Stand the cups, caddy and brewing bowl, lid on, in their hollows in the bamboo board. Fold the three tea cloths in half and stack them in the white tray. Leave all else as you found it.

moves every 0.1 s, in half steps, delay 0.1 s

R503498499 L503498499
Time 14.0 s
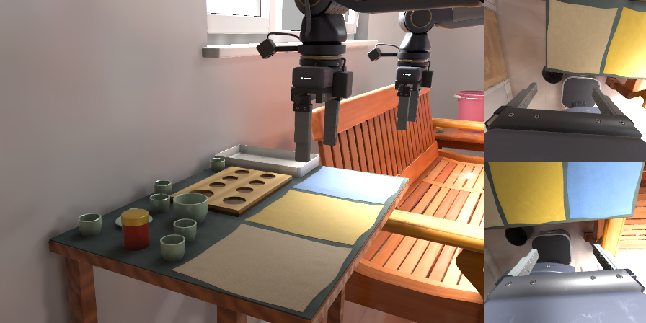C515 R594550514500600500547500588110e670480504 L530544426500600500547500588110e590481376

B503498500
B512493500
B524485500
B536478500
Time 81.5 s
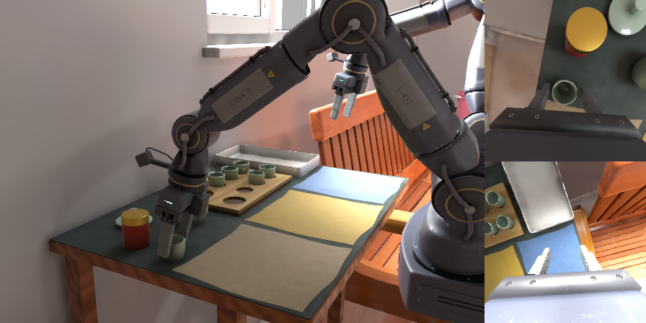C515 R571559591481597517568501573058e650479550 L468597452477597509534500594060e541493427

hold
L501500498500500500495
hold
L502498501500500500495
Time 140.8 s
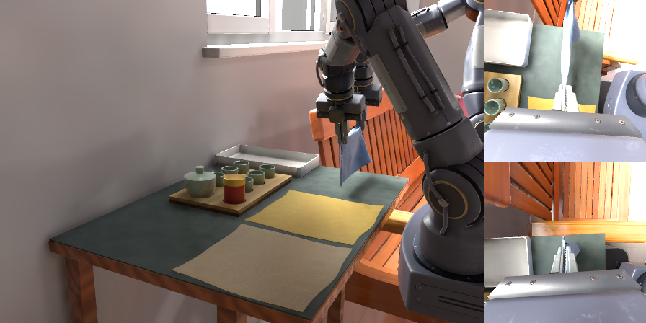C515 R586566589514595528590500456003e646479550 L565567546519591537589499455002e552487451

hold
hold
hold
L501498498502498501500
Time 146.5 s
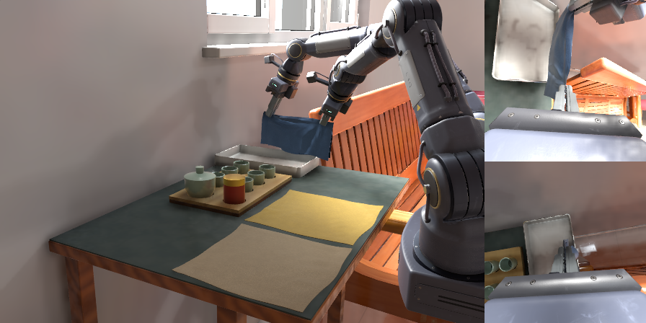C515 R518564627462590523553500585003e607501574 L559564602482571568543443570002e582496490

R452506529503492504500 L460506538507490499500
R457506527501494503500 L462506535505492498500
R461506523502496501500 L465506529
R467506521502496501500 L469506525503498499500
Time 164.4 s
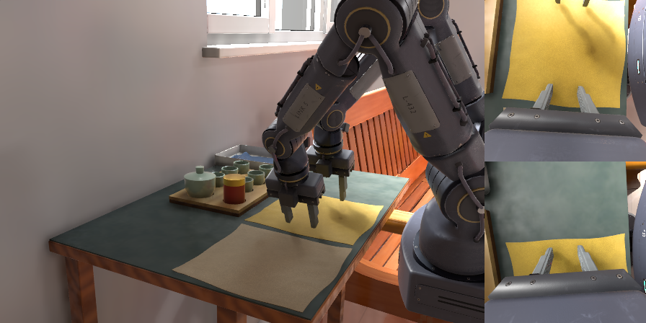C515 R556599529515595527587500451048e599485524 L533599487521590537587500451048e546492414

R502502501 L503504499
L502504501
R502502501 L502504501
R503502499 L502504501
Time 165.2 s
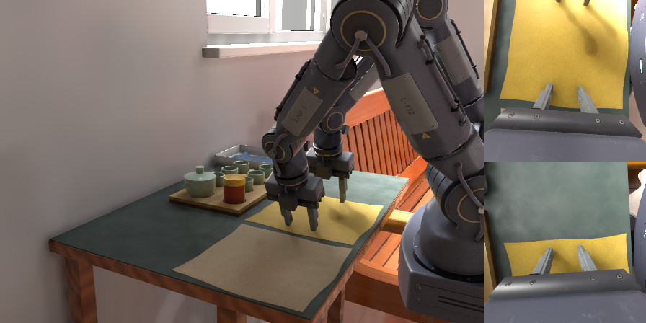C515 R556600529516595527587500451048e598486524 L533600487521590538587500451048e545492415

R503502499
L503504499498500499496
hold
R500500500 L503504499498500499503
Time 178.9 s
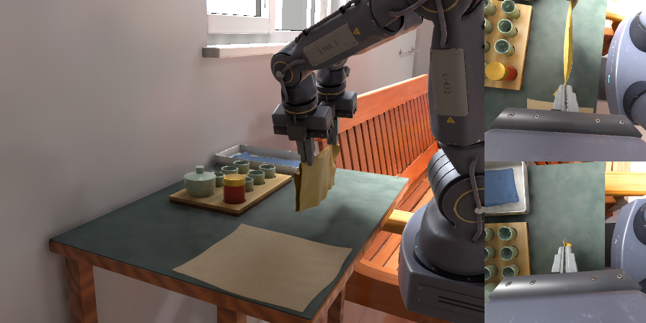C515 R556565535513595528591500458002e620477533 L536565491519591537591498458002e567481411

R516496557503488499500 L536494552500486496500
R517494569502484501500 L543494562500484496500
R519494577500482500500 L547494571500482496500
R520494580503482499500 L548494574500482496500
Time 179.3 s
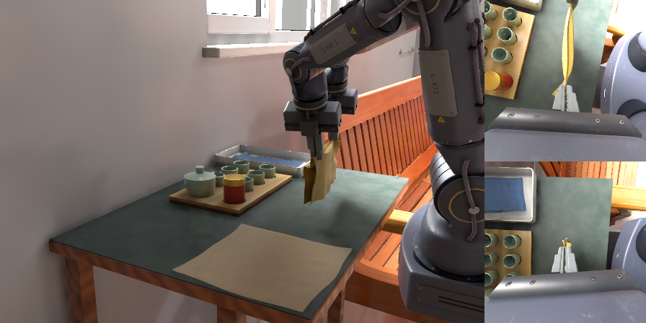C515 R559564548510595530595500468002e625477538 L544565503518591538594495468002e563482415

R519496582503480499500 L548494574501482494500
R518496579502480501500 L548494574501480494500
R516494580502480501500 L549494576501480494500
R512494578503480499500 L546494573501478494500
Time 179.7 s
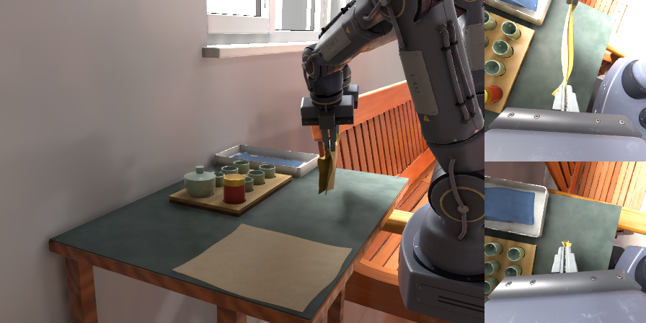C515 R563564565506595532598500481002e632477543 L553564519516590541598491481002e558482425

R509494576503478499500 L542494573502476492500
R501496565502478501500 L536494566500478491500
R495496558504478502500 L531496563500478491500
R489496548504478500500 L523498552502476492500
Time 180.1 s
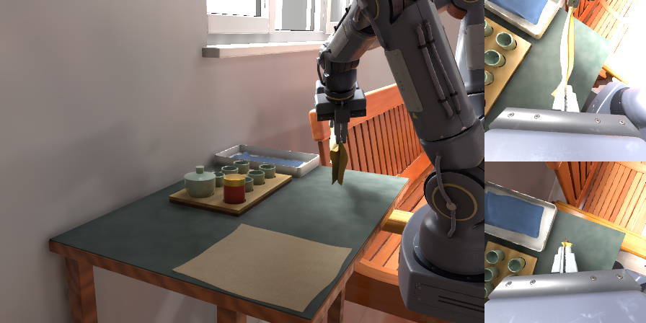C515 R563563580501594534600500497002e634477546 L562563534515589543599485496002e556483437

R484496541503478499500 L519498548504476493500
R480498535502478501500 L514498543502478492500
R477498531502478501500 L512498542502478492500
R478498529504478502500 L511498539504478493500
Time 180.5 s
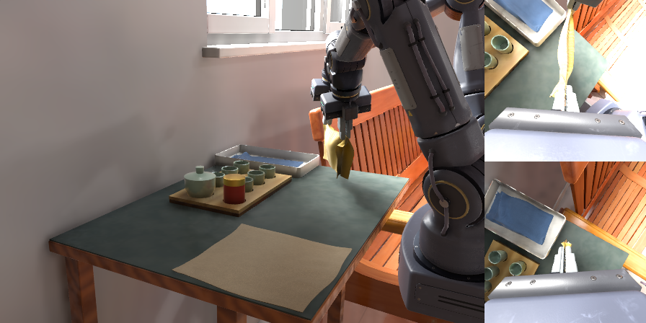C515 R560563589496594535599500513002e632478548 L565563544512588546597480513002e557483445

R477498528504478502500 L511498539504478493500
R477498531502478501500 L512498542504478493500
R476498530502478501500 L513498540504478493500
R478498529502478501500 L511498539504478493500
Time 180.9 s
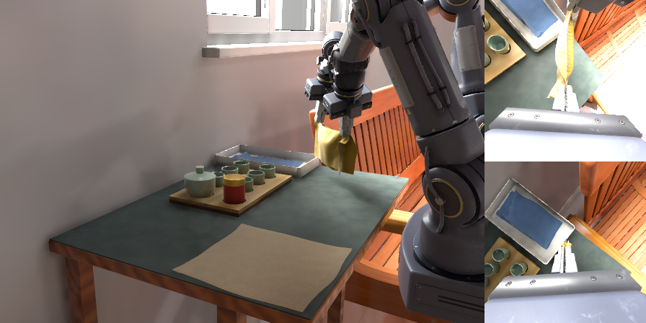C515 R555563596490593535596500528002e629479550 L567563553509586550593474527002e559483452

R478496529504478502500 L511496539504476493500
R478496529504478502500 L511498539505478494500
R477498528502478501500 L512498542507478495500
R477498528502478501500 L511498539505478494500
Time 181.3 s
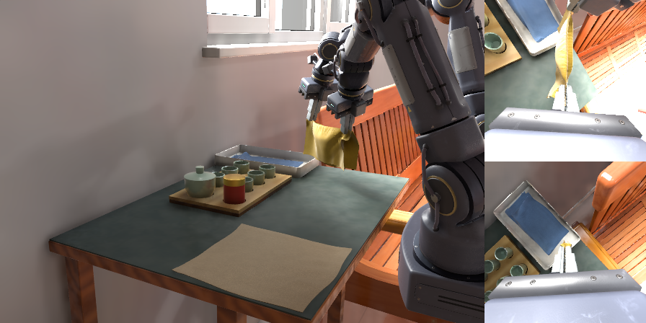C515 R550562603483592535590500544002e626481552 L570563562505584554585469541002e564483459

R478498529504478502500 L509496540505478494500
R477498528504478502500 L507498539505478494500
R475496528502480501500 L504498540507478495500
R473498527502480501500 L502498541507478495500
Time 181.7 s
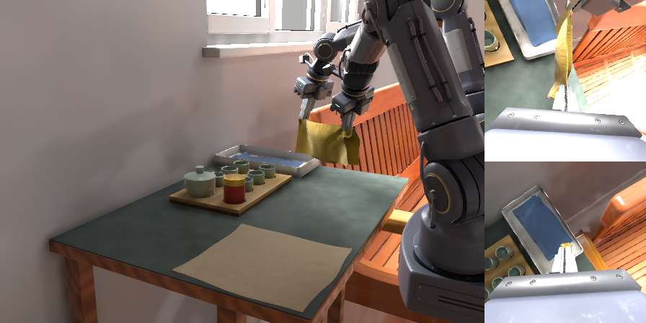C515 R545562609477592533582500557002e623483556 L571562571500582557576463553002e569484466

R469498525502480501500 L497498541508480493500
R467498526503482504500 L490498542508480493500
R464498522503482504500 L485500542507482495500
R463498524502482501500 L483500543509482496500
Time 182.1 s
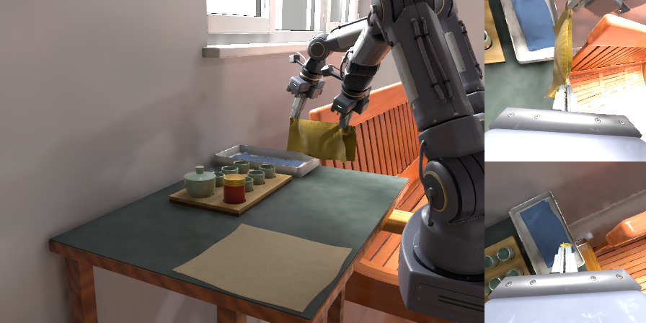C515 R538562615472591530573500568002e619486560 L570562580495579561566457562002e573486473

R461498523502482501500 L481498542509482496500
R460498522503484504500 L478498543510482494500
R460498522503484504500 L478498543510482494500
R460498522502482501500 L477500542509482496500
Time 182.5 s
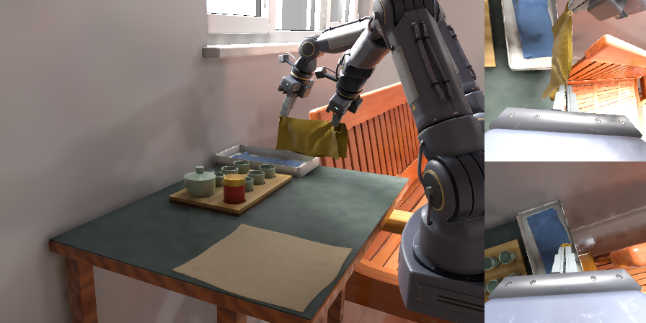C515 R529563620467590528565500576002e613491565 L566563590490576565556450567002e575490480

R457500523502482501500 L476500544509482496500
R456500525503484504500 L474500547509484496500
R453502526503486504500 L470500545509484496500
R450504528501486503500 L464504545508486497500
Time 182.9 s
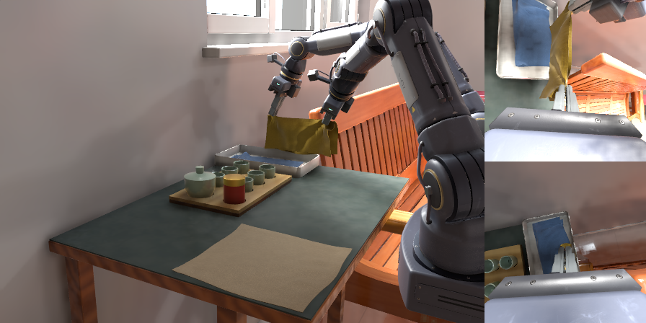C515 R520563626463590524555500584002e606498570 L560563600485572568546445570002e577495488

R449506530502488501500 L459506544507488499500
R452506529502492501500 L458508539504492500500
R454506528 L458508535504494500500
R461506525501498503500 L463508528503496499500
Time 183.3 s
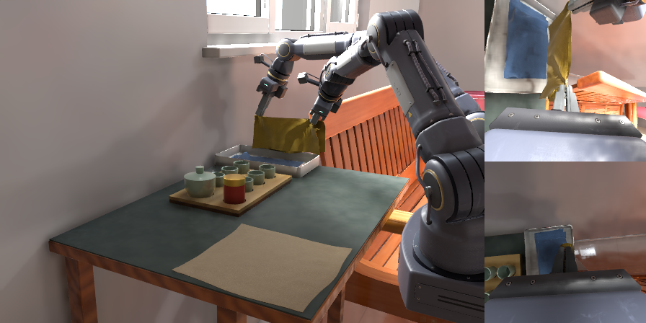C515 R510565633461589522548500587002e595510575 L551565609480570569539441571002e575503495

R466506519 L470506523503498499500
R478504513502498501500 L478502516
R487502507 L487500507
L495498502
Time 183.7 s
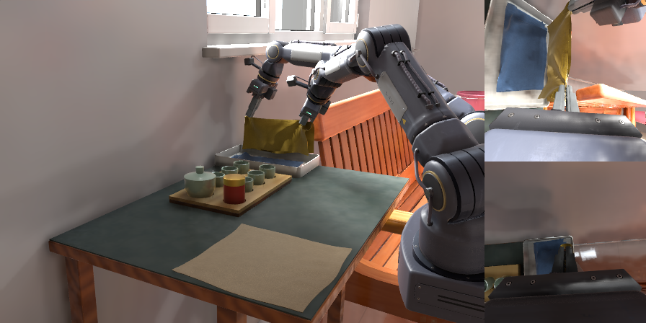C515 R503566637460589522547500588002e589520576 L546566614480569570538440570002e572508498

R499498497
hold
L502498496
hold
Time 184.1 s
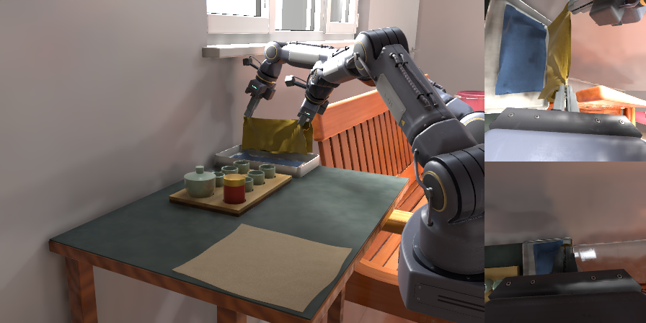C515 R503566637460589522547500588002e588521576 L545566615479569569538440571002e572508498

hold
L500496496
R501496494
L500496496
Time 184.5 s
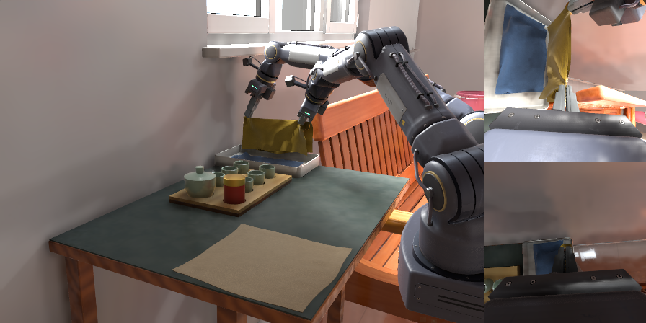C515 R503566637460589522547500588002e588521576 L545566614479569570538440570002e572508498

hold
hold
hold
hold
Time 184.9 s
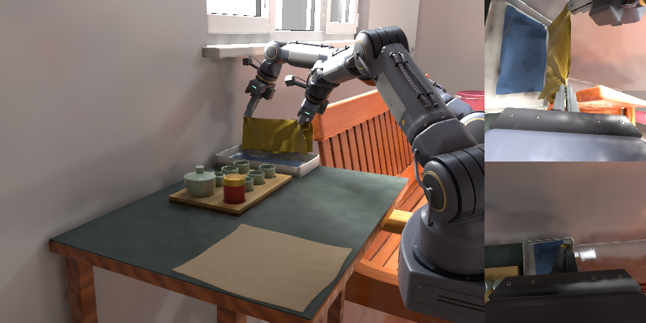C515 R503566637460589522547500588002e588520576 L545566614479569569538440571002e572508498

hold
hold
hold
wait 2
R501502498 L502502496
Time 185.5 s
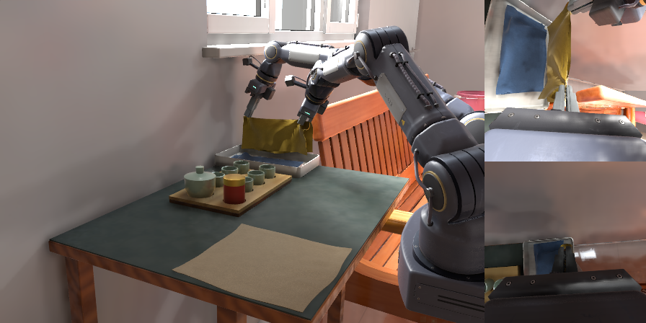C515 R503566637460589522547500588002e588520576 L545566614479569569538440571002e572508498

R501508498 L501508498
R503518499 L503518499501498498500
R503524499 L503526499e494512508
R503528499 L503528499e494514508
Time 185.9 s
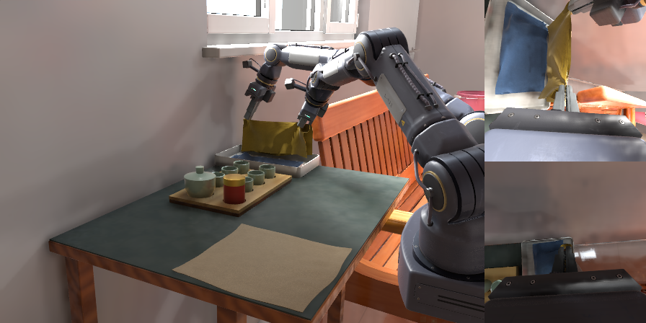C515 R503570637460589522547500588002e589520577 L545570615479569569537440571002e571509499

R502528496 L500528496e496512507
R499522488 L498522490499500502500e496506503
R494512481503498499500 L494514481
R490508475505498498500 L490508475496500503500
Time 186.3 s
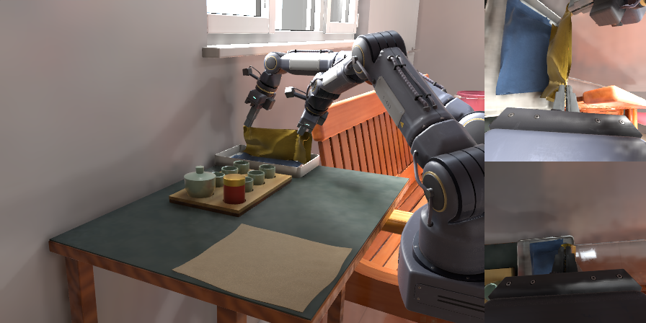C515 R502575636460589522547499588002e589519576 L545575613479569569538441571002e571509499

R489508474506500496500 L487508473
R489506474 L488506476495500502500
R489508474504500497500 L489508474495500502500
R489510474506500496500 L490510475495500502500
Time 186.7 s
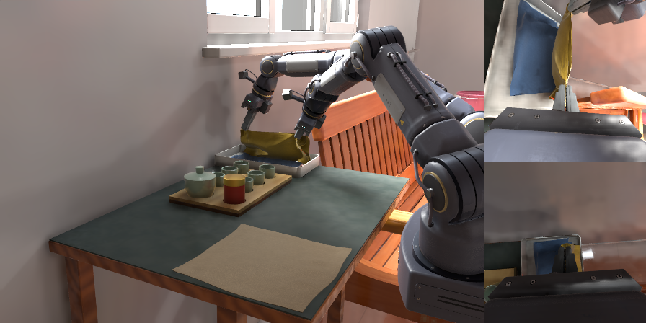C515 R500577631462589525547495588002e588517573 L542577608478571567539444573002e570507497

R489512474506500496500 L489514474494498504500
R489514477506500496500 L488514476494498504500
R489518477505500498500 L491516478494500504500
R489520477505500498500 L490520479494500504500
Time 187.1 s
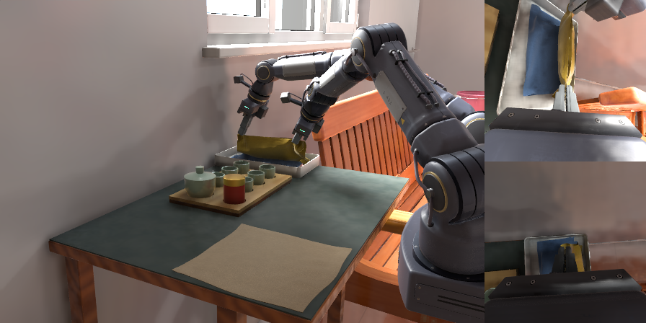C515 R497580626464589529547491588002e585517570 L539580604476573563540448575002e570506496

R490520479506498496500 L491522478491500504500
R492520480506498496500 L491522478491500504500
R491520478506500496500 L490520479491500504500
R490520479506500496500 L490520479493500505500
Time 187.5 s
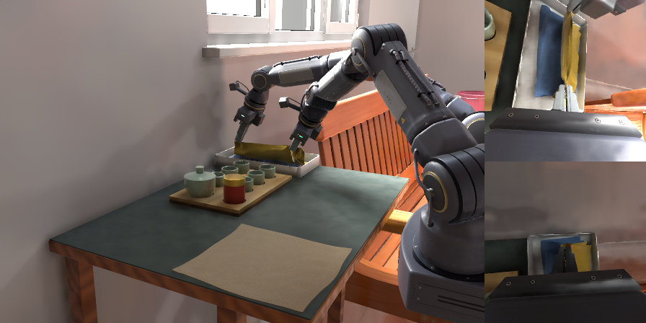C515 R495585622466588532546486587002e583517567 L537585600474576559542454578002e570506496

R490520479505500498500 L490520479493500505500
R490520479505500498500 L492520480494500504500
R494518481506500496500 L494520481492500503500
R494520481506500496500 L492518480494500504500
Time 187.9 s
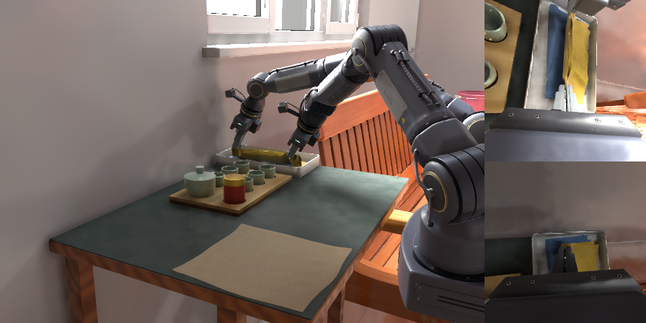C515 R493590619468588536546481587002e580518564 L535590596471579555543459581002e570507497

R493518483505500498500 L493516483494500504500
R494518486505500498500 L495514484494500504500
R494514486505500498500 L496514487494498504500
R496512487 L497512487
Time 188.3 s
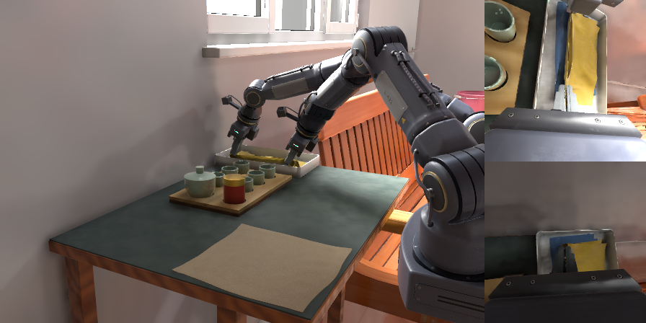C515 R491594616469587539546477586002e577519561 L534594593469580551544464582002e571507498

R498508490503500499500 L498508490496500503500
hold
L499500497
hold
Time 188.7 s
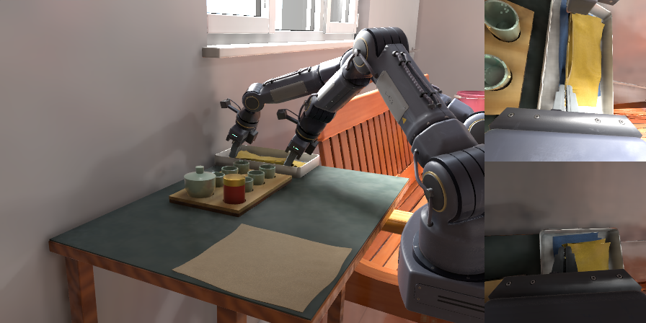C515 R491595615470587540546476586002e577519560 L533595592468581550544466583002e571508498

R499498497
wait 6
R501498498500500500522 L502498496500500500522
hold
hold
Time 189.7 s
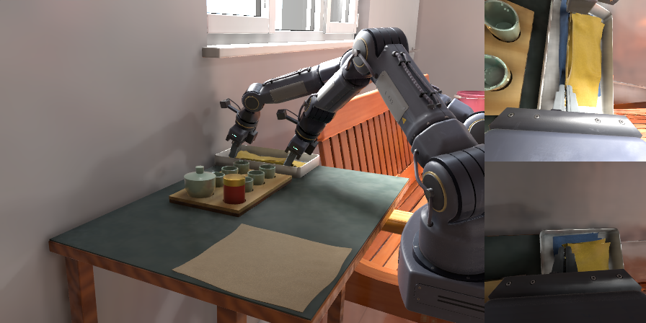C515 R491595615470587540546477586002e576520560 L533595592468581550544466583004e571508498

hold
hold
hold
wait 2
R503492495 L502494496
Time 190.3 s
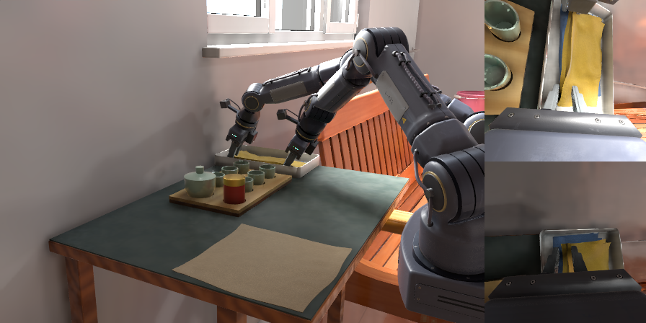C515 R491596615470587540546477586024e576520560 L533595592468581550544466583024e571508498

R505488494 L504488493
R507480490 L506482488
R511476488 L507478486
R511472488 L510476485
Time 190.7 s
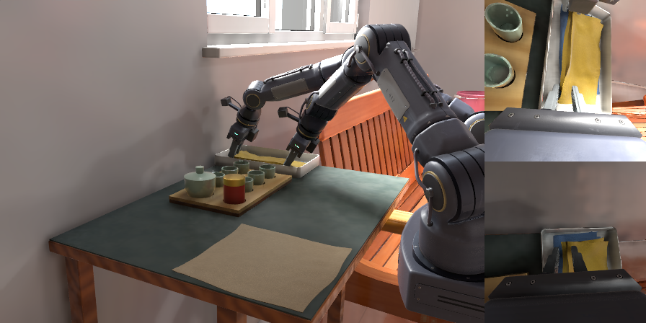C515 R492592613470587540546477586024e578516559 L534592590468581550544466583024e572505496

R512472486 L511476483
R514470485501500498500 L514472482
R518464482501500498504 L519466480500500500503
R524460479 L524460479
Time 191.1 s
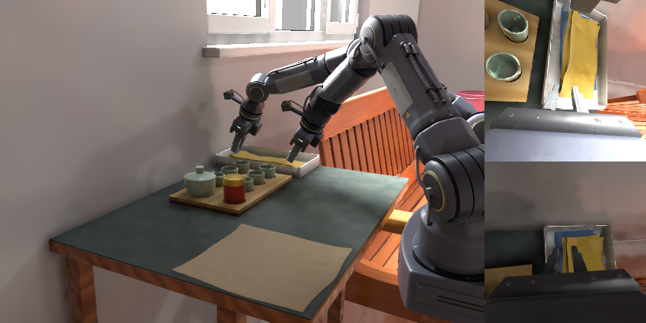C515 R495586611470587540546476586024e581511557 L537586587468581550544466583024e574500492

R527458478500500500506 L526460475500500500505
R526462480 L525464477
R522468482 L522470480
R516476486 L516476486
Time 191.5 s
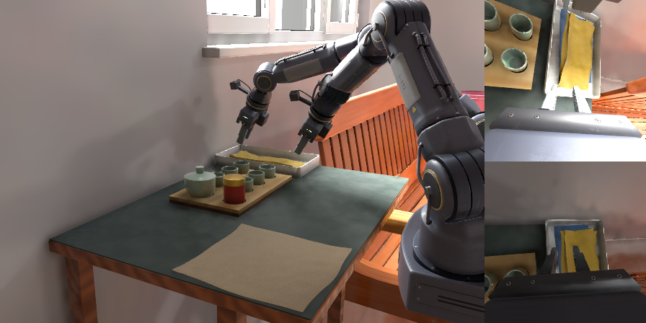C515 R500579607470587540546476586030e586503555 L542579583468581550544466583029e578494487

R509484491 L510486489
R504492496 L504492496
hold
hold
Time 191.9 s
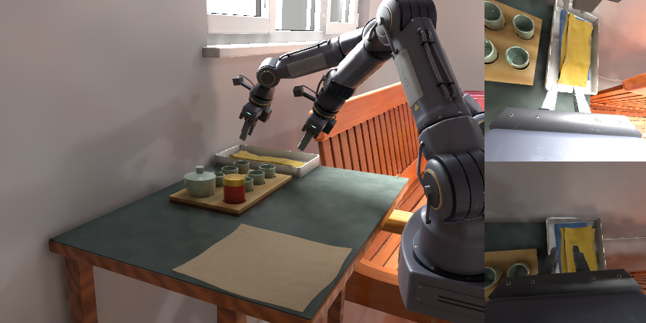C515 R501577606470587540546476586030e588501554 L543577582468581550544466583029e579493485

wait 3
L501500498
hold
hold
L499498497
hold
L501498498
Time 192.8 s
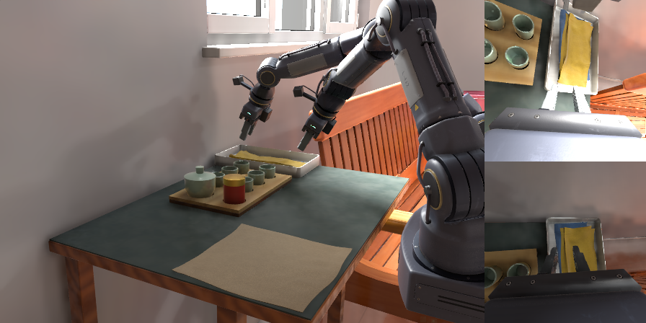C515 R501577606470587540546476586030e588501554 L543578582468581550544466583029e579493486

R505498498499502502500 L504498497500502500500
R512496499499504502503 L507496495500504500503
R521494499496506503500 L513494491501506498500
R530494499492510503506 L522492488501510498506
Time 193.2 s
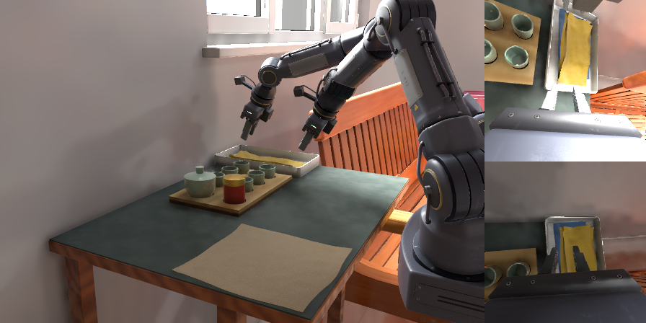C515 R503577606470587540548478585033e589500554 L545577581470581551546466582029e578492484

R541492503489514504500 L528492485501514498500
R550492503489518504503 L534490481499518497509
R555492503488518505500 L535490480499520497500
R556492504486520506500 L538488479499520497503
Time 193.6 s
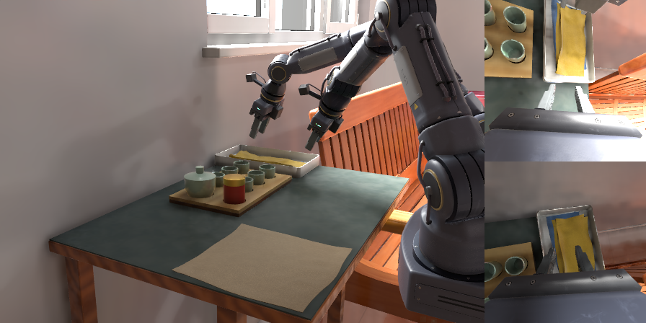C515 R513575607472589536558486580039e596495555 L551576578478581554555465576038e576489479

R556490504486520506500 L538488479498520499500
R555490499487520507505 L535490475498522499500
R555492490490524506500 L531492466496524498500
R552494482491526504500 L523494455496526500500
